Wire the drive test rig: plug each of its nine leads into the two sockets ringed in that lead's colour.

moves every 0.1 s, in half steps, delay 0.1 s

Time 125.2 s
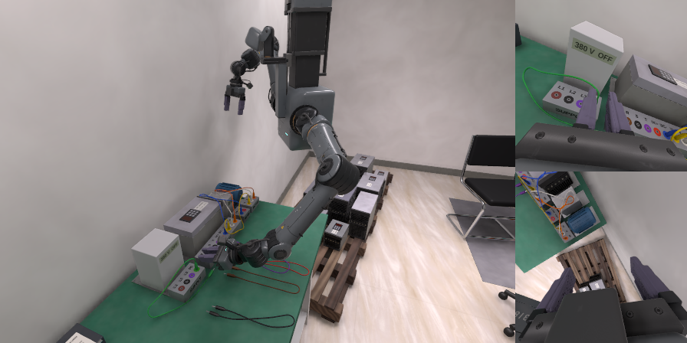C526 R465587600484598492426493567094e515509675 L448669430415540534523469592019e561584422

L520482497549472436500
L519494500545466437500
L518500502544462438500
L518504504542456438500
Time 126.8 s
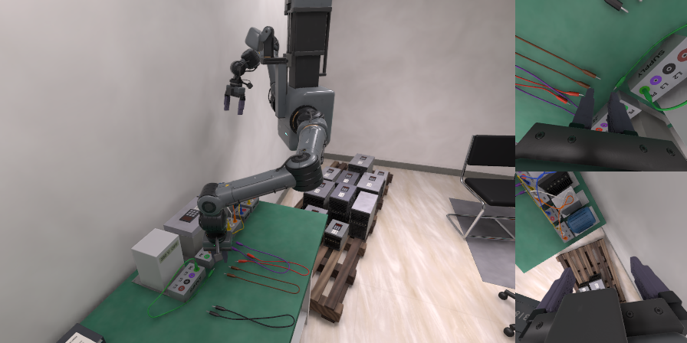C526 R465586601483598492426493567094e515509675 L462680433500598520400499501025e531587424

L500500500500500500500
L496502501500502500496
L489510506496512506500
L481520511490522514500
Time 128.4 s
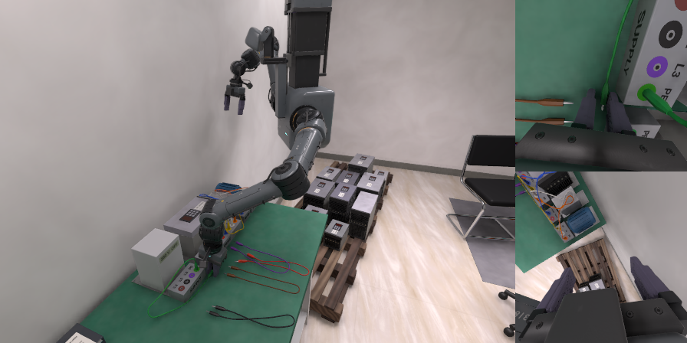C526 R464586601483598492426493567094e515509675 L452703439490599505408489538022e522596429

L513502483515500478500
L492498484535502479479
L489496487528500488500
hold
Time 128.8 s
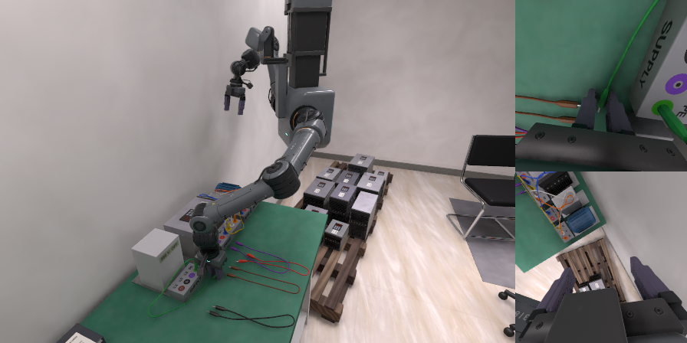C526 R465586601484598492426493567094e515509675 L455703434507598518408500538021e512599434

L500500500502500499500
hold
hold
hold
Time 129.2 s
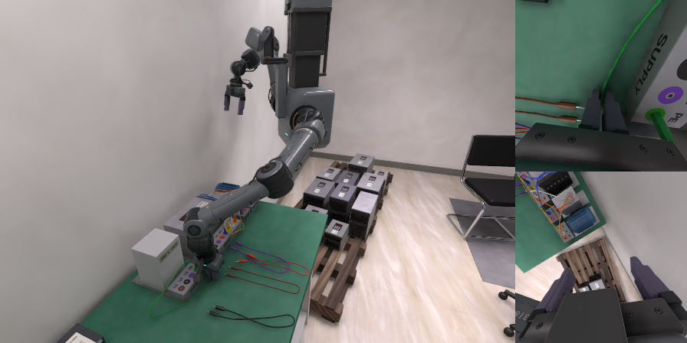C526 R465586600484598492426493567094e515509675 L454703434508598520408500538010e511599434

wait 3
L501502502
hold
hold
L497476492501502502500
L493446481500506506500
L492418465499516515500e536450470
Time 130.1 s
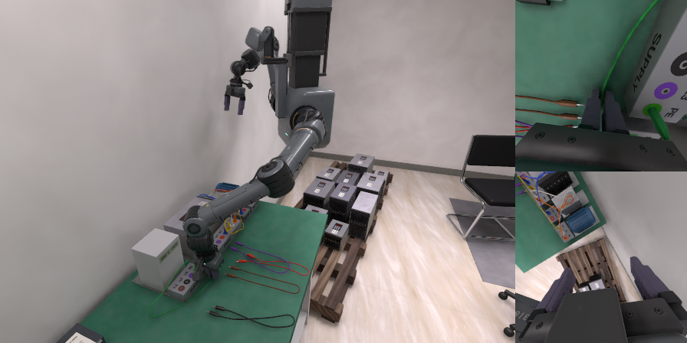C526 R465586601484598492426493567094e515509675 L454700433507598520408499539010e512598434

L489400457501526525500
L488388453498538537500
L488384453493550547500
L482382462486558550500
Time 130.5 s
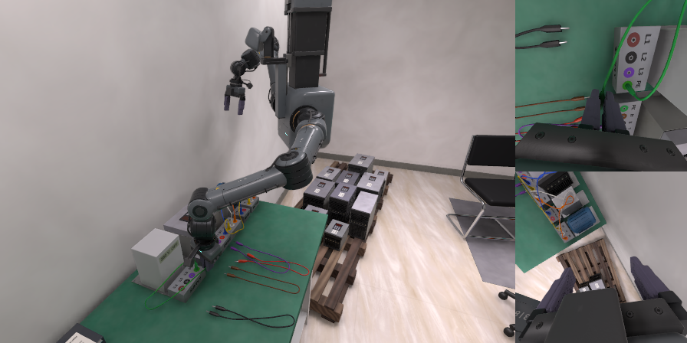C526 R465586600484598492426493567094e515510675 L451674422485597518427477564010e530584424

L471384472481562547500
L450390492475564537500
L434400513469566526500
L423422540468566518500
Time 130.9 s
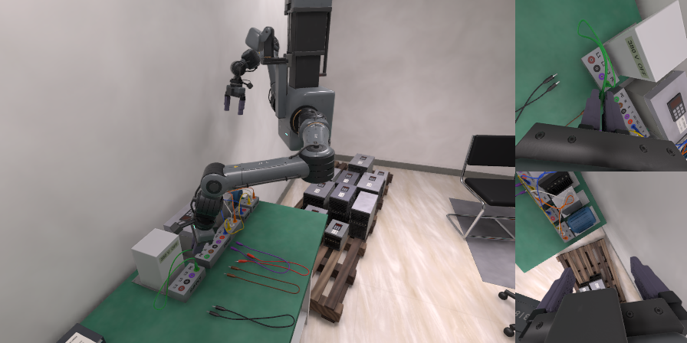C526 R465587600484598492426493567094e515510675 L441650420465593513474477594010e537579423

L423452559470564517500
L452500573481554536500
L489540576497544556500
L523560564507530561500
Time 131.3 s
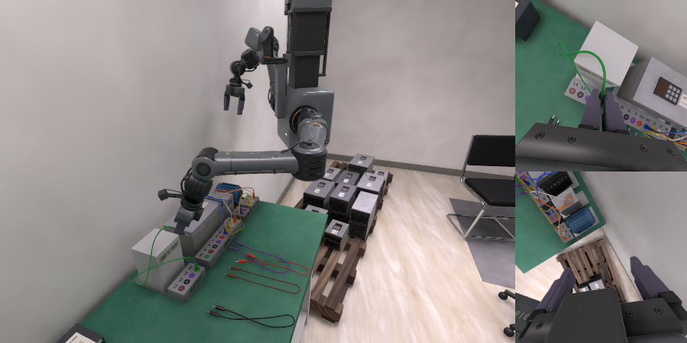C526 R464586600484598492426493567094e515510675 L430648435448584517518492598010e541580422

L531560551513520559500
L533562544514514557500
L535566538515510554500
L536570534514508552500
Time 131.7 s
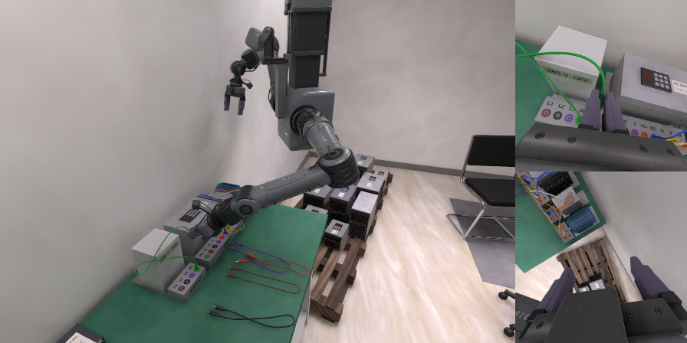C526 R465586600484598492426493567094e515510675 L436660444424558529532494595010e555583422

L534576530511506547500
L531582527509504542500e437562508
L525576521507502531500e434568513
L515558512504502518500
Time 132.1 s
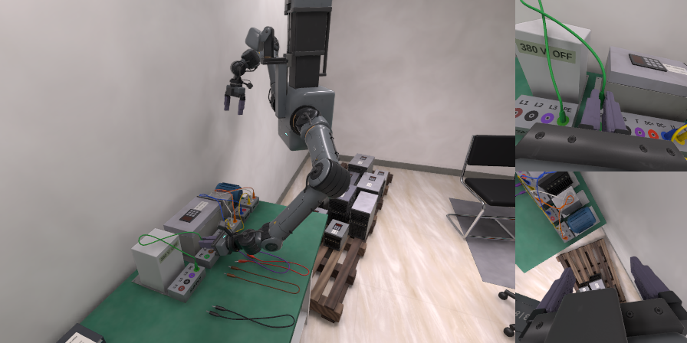C526 R465586600484598492426493567094e515509675 L442676451411528537538499593010e549592423

L510542503502500506500
L503518501501500502500
L500504500
hold
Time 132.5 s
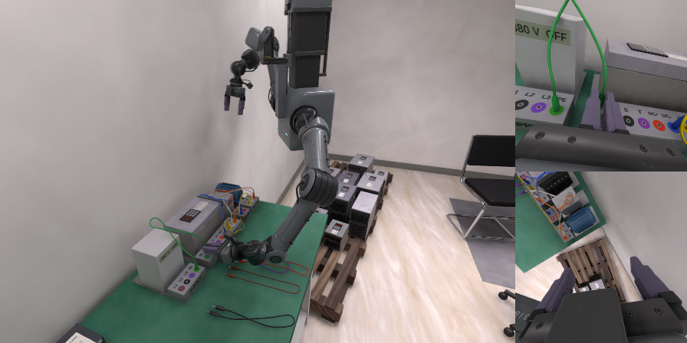C526 R465586600484598492426493567094e515509675 L444683452410523537538500592010e543601425

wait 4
L499500498
hold
hold
hold
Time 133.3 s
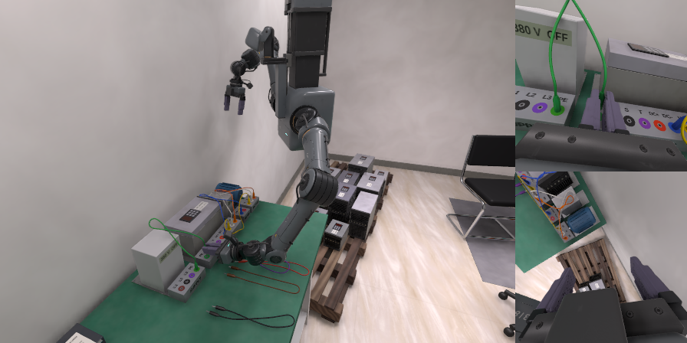C526 R465586600484598492426493567094e515509675 L444683452410523537538500592010e543601425

L503506501
L503510501
L502514499
L500516500
L503516503
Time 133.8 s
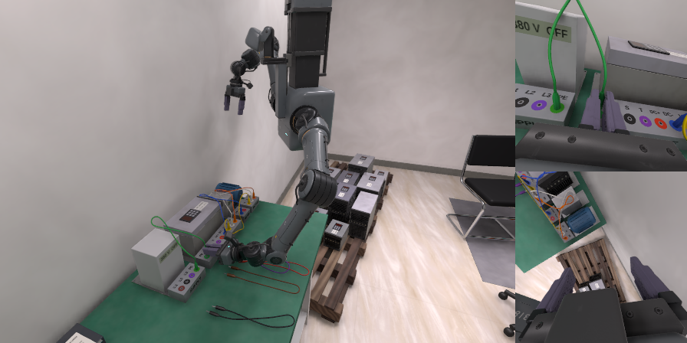C526 R465586600484598492426493567094e515509675 L444685452410522537538500592010e542603426

L508514504
L508512504
hold
hold
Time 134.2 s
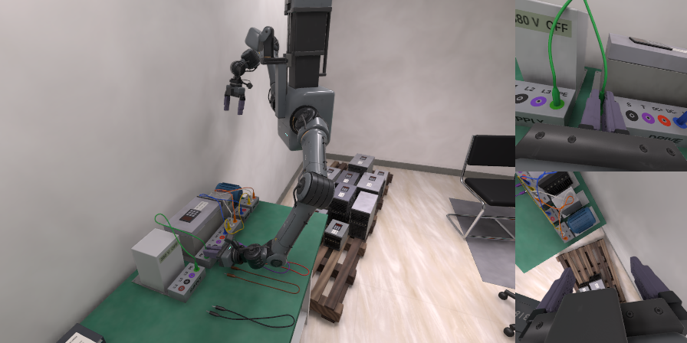C526 R464586600483598492426493567094e515509675 L444687452410521537538500593010e541605426

L503516503
L501526504501500496500
L503528503
L506528504498498494500
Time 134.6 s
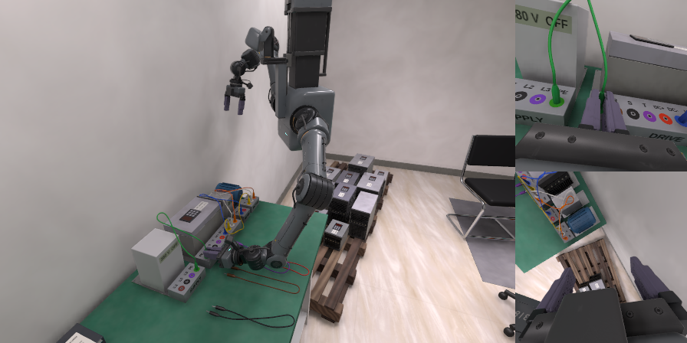C526 R465587600484598492426493567094e515509675 L444688452409521537538500593010e540606427

hold
hold
L503520503500500494500
L501514502
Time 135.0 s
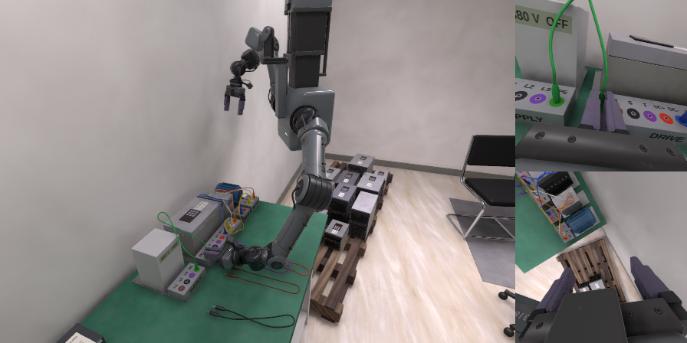C526 R465587600484598492426493567094e515509675 L444688452409520537538501593010e540607427

L501512502
L501512502499500496500
hold
hold
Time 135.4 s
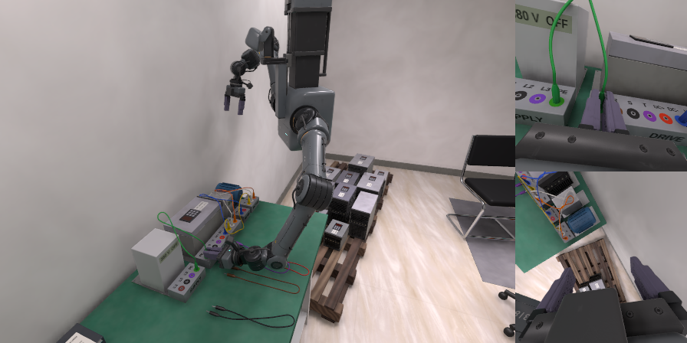C526 R465587600484598492426493567094e515509675 L444688452409520537538500592010e540607427

L500506500499500498500
L498502501500500500510
L498500501500500500509
hold
hold
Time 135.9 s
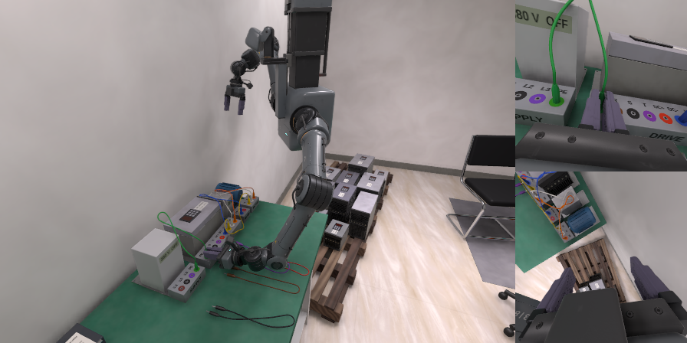C526 R465586600484598492426493567094e515509675 L444688452409520537538500592010e540607427

hold
hold
L504496499
L514478493504498499500
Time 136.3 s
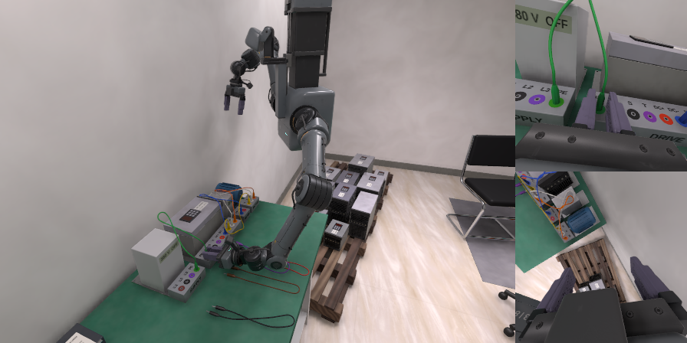C526 R465586600484598492426493567094e515509675 L444688452409520537538500592019e540607427

L529454485511496494500
L541430479526494482500
L546418475543488472500
L539430471559482462500
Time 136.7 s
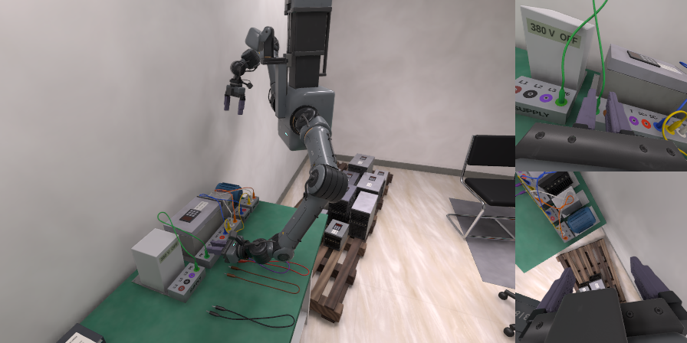C526 R465586600484598492426493567094e515509675 L452674447410524536531478592019e554592423

L525452470565480456500
L515470465564476454500
L511482460562472452500
L510492456561468451500
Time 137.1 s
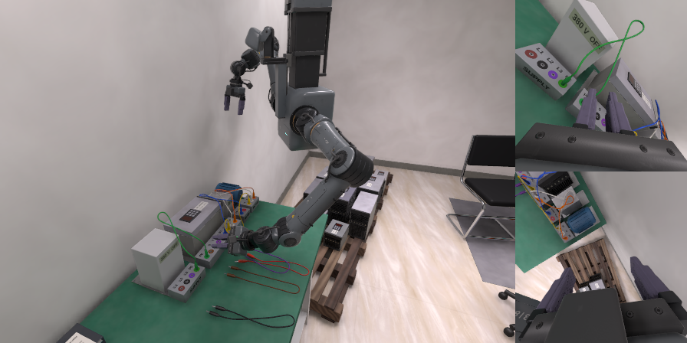C526 R465586600484598492426493567094e515509675 L456667441413536535504435576019e564583423

L509496454558466449500
L508498452556462450500
L510502452555458451500
L508504452553454453500
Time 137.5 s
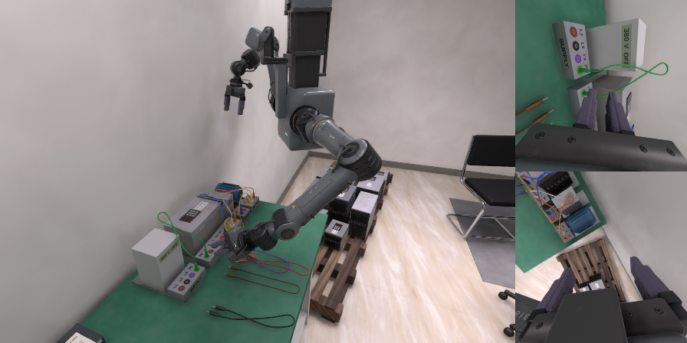C526 R465586600484598492426493567094e515509675 L458666429422555531454417531019e570578424

L508504452551452454500
L508504452549450453500
L510504452545448454500
L509508454541444455500
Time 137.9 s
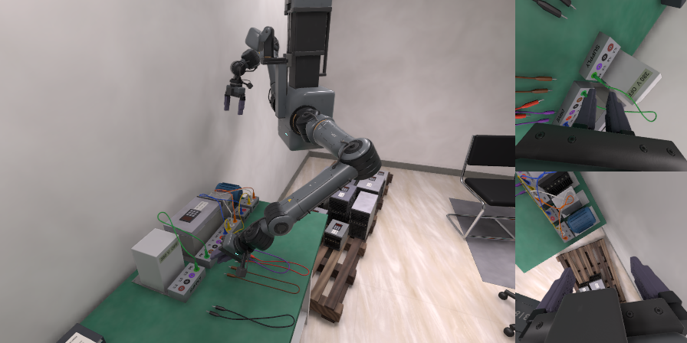C526 R465586600484598492426493567094e515509675 L460667420431568527428433485019e570578424

L510512456539440454500
L510516456537438455500
L510520456533436454500
L509530459526434455500
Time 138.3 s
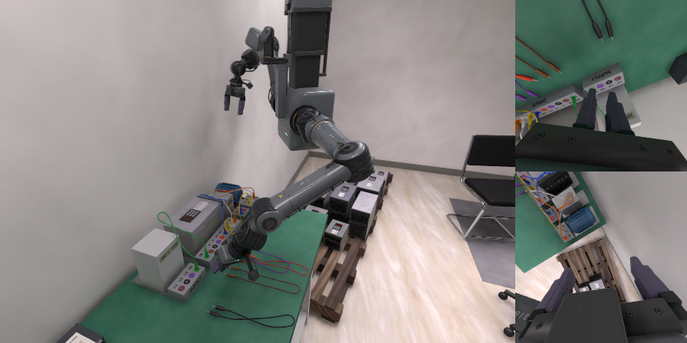C526 R465586600484598492426493567094e515509675 L462669410446582521430470436019e565579423

L509540461520434455500
L509558467512442455500
L505568473502452459500e418526502
L503564484497470467500e425522505
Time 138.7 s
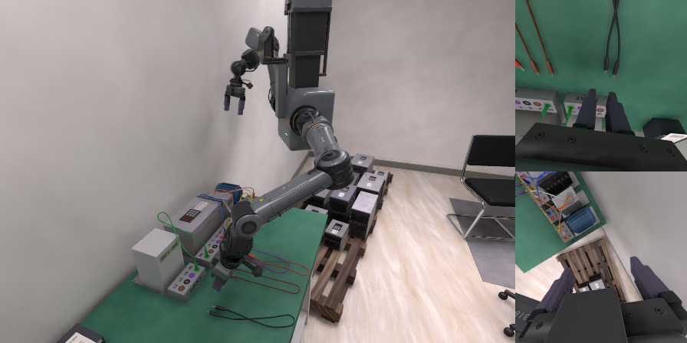C526 R465586600484598492426493567094e515509675 L464680402468594512462499408019e552584422

L499548492494488479500e446514509
L504530499496496489500
hold
L502502499
